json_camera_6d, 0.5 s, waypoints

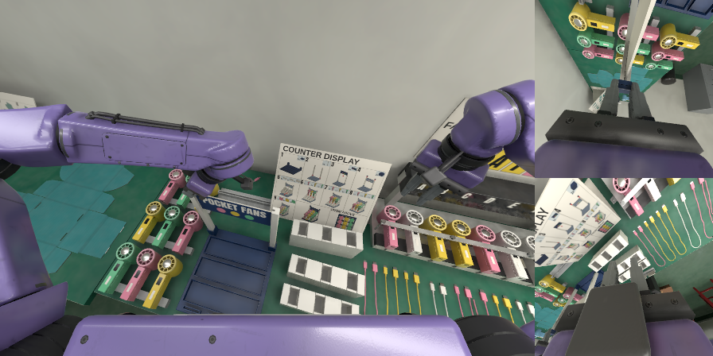R 330 35 454, 0 58 81, 71 57 -41, 24. L -193 25 521, -59 33 73, -26 78 -56, 22. Base. Head 0 54. Camera 761, 0 -58 -81
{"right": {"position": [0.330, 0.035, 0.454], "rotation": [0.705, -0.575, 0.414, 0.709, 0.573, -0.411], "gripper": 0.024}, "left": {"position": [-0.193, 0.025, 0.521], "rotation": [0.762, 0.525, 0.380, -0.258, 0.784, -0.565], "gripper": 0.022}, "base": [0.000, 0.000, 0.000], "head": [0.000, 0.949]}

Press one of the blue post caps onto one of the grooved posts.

{"right": {"position": [0.331, 0.036, 0.453], "rotation": [0.705, -0.575, 0.414, 0.709, 0.573, -0.411], "gripper": 0.024}, "left": {"position": [-0.193, 0.028, 0.525], "rotation": [0.761, 0.525, 0.382, -0.259, 0.785, -0.563], "gripper": 0.040}, "base": [0.000, 0.000, 0.000], "head": [0.000, 0.948]}
